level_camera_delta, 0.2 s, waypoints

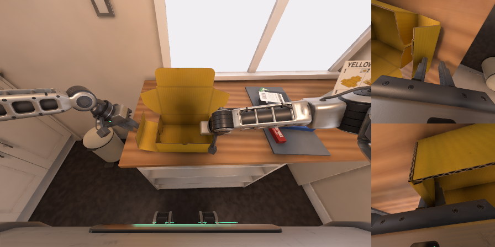R 112 476 320, 1 91 42, -100 0 1, 9. L -221 426 313, 38 91 17, -92 38 1, 28. Base. Head 0 52. Camera 1308, 0 79 62, 100 0 0

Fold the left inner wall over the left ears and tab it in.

R499503500500501500498 L531495500502499484514 E502499
